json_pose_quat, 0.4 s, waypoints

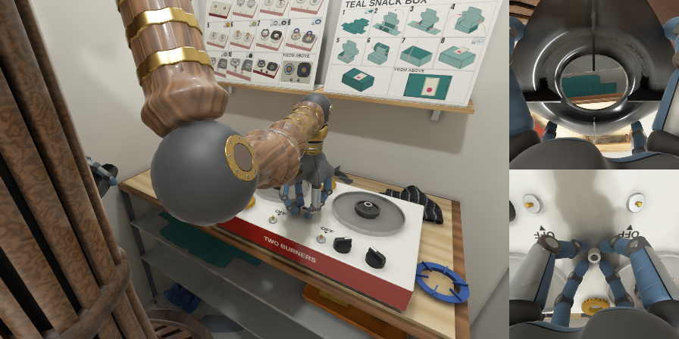R 241 -538 918, 0 0 -100, 95 31 0, 35, tips 0 -28 179, 27 0 179, 0 27 179, -28 0 179. L 219 165 945, 14 -10 -98, -17 98 -12, 195, tips 0 126 167, 127 0 167, 0 -127 168, -127 0 167. Base. Camera -374 -473 1362, 88 11 -47, 12 -99 -1
{"right": {"position": [0.241, -0.538, 0.918], "rotation": [0.001, -0.587, -0.810, -0.001], "gripper": 0.035, "thumb": [0.000, -0.028, 0.179], "index": [0.027, 0.000, 0.179], "middle": [0.000, 0.027, 0.179], "ring": [-0.028, 0.000, 0.179]}, "left": {"position": [0.219, 0.165, 0.945], "rotation": [0.067, -0.089, 0.992, -0.056], "gripper": 0.195, "thumb": [0.000, 0.126, 0.167], "index": [0.127, 0.000, 0.167], "middle": [0.000, -0.127, 0.168], "ring": [-0.127, 0.000, 0.167]}, "base": [0.000, 0.000, 0.000]}

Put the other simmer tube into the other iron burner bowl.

{"right": {"position": [0.241, -0.538, 0.916], "rotation": [0.000, -0.587, -0.810, -0.001], "gripper": 0.026, "thumb": [0.000, -0.023, 0.179], "index": [0.022, 0.000, 0.179], "middle": [0.000, 0.022, 0.179], "ring": [-0.023, 0.000, 0.179]}, "left": {"position": [0.219, 0.165, 0.946], "rotation": [0.064, -0.082, 0.993, -0.055], "thumb": [-0.006, 0.084, 0.178], "index": [0.060, -0.001, 0.180], "middle": [0.001, -0.062, 0.179], "ring": [-0.064, -0.001, 0.179]}, "base": [0.000, 0.000, -0.001]}
